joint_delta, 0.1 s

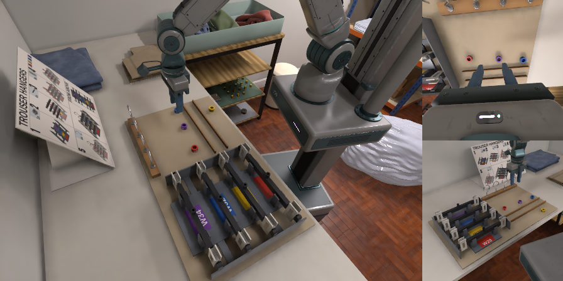R joints -10 33 -8 100 5 47 -18, 580 31 157, 1 -1 -100, 30 -96 1, 42. Torso joints 521. Base. Camera 602 630 647, -16 -64 -75, -98 20 4

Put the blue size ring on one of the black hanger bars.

R573496498508500496426500
